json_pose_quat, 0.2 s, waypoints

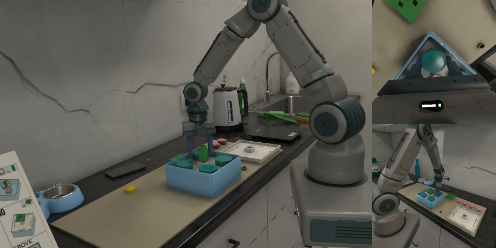R 471 -182 94, -1 -1 -100, -94 -34 1, 59. Base. Camera 260 975 506, 21 -95 -25, -98 -20 -7
{"arm": {"position": [0.471, -0.182, 0.094], "rotation": [0.006, 0.820, -0.573, -0.002], "gripper": 0.059}, "base": [0.000, 0.000, 0.000]}

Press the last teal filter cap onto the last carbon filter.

{"arm": {"position": [0.471, -0.182, 0.087], "rotation": [0.001, 0.819, -0.573, -0.003], "gripper": 0.047}, "base": [0.000, 0.000, 0.001]}
